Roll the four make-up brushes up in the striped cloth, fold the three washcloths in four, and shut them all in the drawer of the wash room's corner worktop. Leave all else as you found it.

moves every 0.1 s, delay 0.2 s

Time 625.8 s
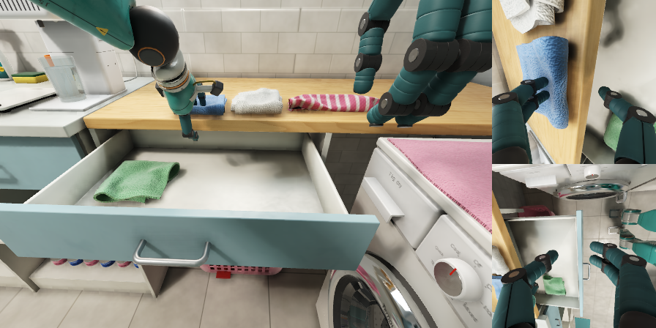C533 R535510300500599514496514401047t500467646i512532647m488532647e608447275 L474545376503575566496566425075t500547645i512454646m488454647e431461290 E500533

L500501499t500496500i500505500m500504500
L500500498t500495500m500505500
L500499497t500495500
L499499496t500495500i500505500m500505500
L499499496500500500500t500495500i500505500m500505500
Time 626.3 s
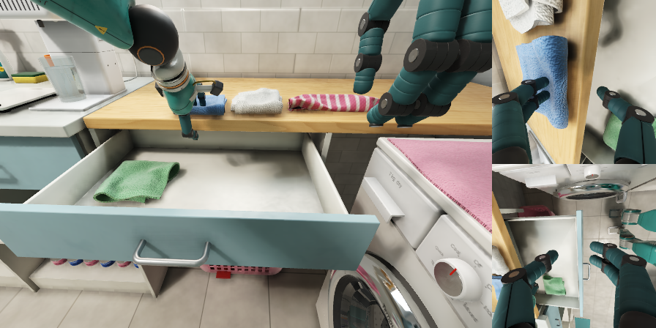C533 R535510300500599514496514401047t500467646i512532647m488532647e608447275 L474544376503576565496565424071t500543645i512455646m488455646e431461290 E500533

L500498496t500495500i500505500m500505500
L500498496t500495500i500505500m500505500
L500498497t500495500i500505500m500505500
L500498498t500495500i500505500m500505500
L500498497t500495500i500505500m500505500e500495500
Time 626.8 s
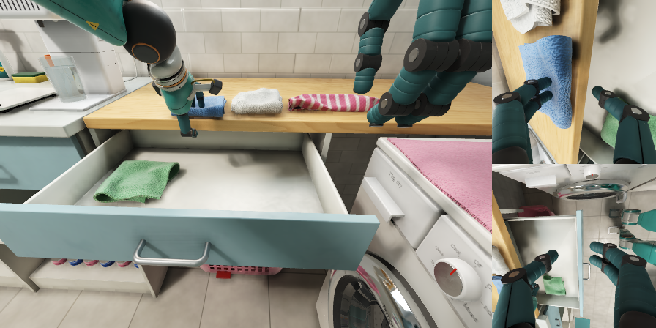C533 R535510300500599514496514401047t500467646i512532647m488532647e608447275 L474544374503576565496565425061t500537646i512459646m488459647e429459289 E500533

L500498497t500495500i500505500m500505500e500495500
L500498498t500495500i500505500m500505500e499497500
L499499498t500495500i500505500m500505500e498498499
L499499497501500500500t500495500i500505500m500505500
L500498497t500495500i500505500m500505500
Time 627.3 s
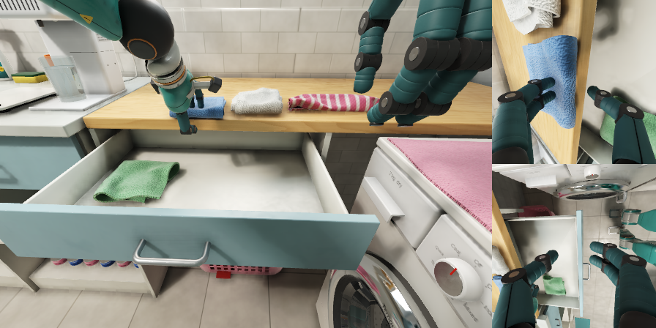C533 R535510300500599514496514401047t500467646i512532647m488532647e608447275 L474542372503576565496566425047t500528646i512464647m488464647e428457289 E500533

L500499497t500495500i500505500m500505500
L500498497t500495500i500505500m500505500
L500498497t500495500i500505500m500506500
L500498498t500495500i500506500m500506500
L500498498t500495500i500506500m500506500
